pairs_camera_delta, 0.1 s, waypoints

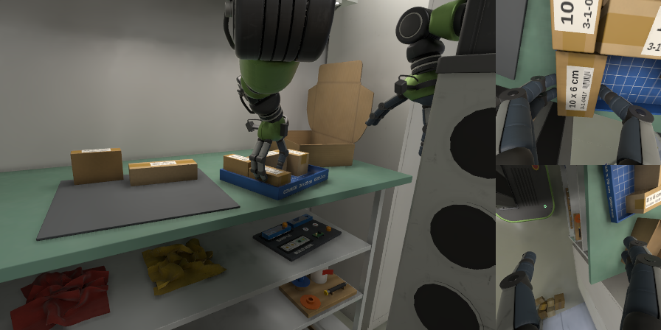R 359 -74 686, -21 82 53, -47 -56 68, 126, tips 0 -75 146, 12 74 147, -12 74 147. L 60 18 763, -4 96 26, 68 -16 71, 55, tips 0 36 145, 12 -36 146, -12 -36 146. Base. Camera 277, 4 -96 -27

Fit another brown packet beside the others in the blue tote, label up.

R: position x=+0 y=+0 z=+0 rotation rx=+0.3 ry=+0.0 rz=-0.2 index index_x=+0 index_y=+0 index_z=+0 middle middle_x=+0 middle_y=+0 middle_z=+0 | L: position x=+0 y=+1 z=+0 rotation rx=+0.3 ry=+0.3 rz=+0.3 grip=-13 thumb thumb_x=+0 thumb_y=-7 thumb_z=-1 index index_x=+0 index_y=+4 index_z=+0 middle middle_x=+0 middle_y=+6 middle_z=-1 | base forward=+0 left=+0 turn_left=+0.0
